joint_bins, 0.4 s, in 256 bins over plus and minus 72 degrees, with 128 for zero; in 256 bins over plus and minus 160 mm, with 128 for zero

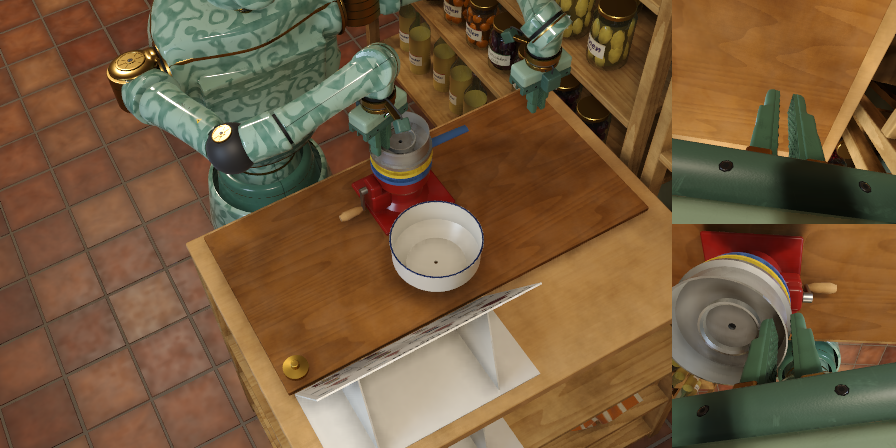R joints 112 -12 -75 79 -134 132 26, 432 127 225, 1 0 -100, 30 -95 0, 14. L joints 109 79 -79 101 142 -132 -108, 470 462 194, 0 1 -100, -2 100 1, 10. Torso joints 199. Base. Camera 1457 -351 1533, -56 20 -81, 44 89 -8

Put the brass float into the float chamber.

133 143 123 131 138 123 92 32 128 128 128 128 128 128 128 23 128 128 128 128
